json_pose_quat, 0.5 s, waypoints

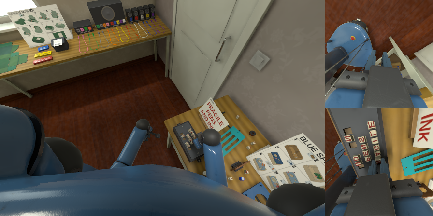R 335 -162 834, 16 0 -99, 55 -83 9, 13. L 356 167 698, 0 0 -100, 93 -36 0, 20. Base. Camera 96 11 1587, 50 9 -86, 17 -98 0
{"right": {"position": [0.335, -0.162, 0.834], "rotation": [0.024, 0.953, 0.292, 0.076], "gripper": 0.013}, "left": {"position": [0.356, 0.167, 0.698], "rotation": [0.000, 0.823, 0.568, 0.002], "gripper": 0.020}, "base": [0.000, 0.000, 0.000]}

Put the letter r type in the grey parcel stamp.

{"right": {"position": [0.339, -0.161, 0.828], "rotation": [0.000, 0.956, 0.292, 0.004], "gripper": 0.011}}
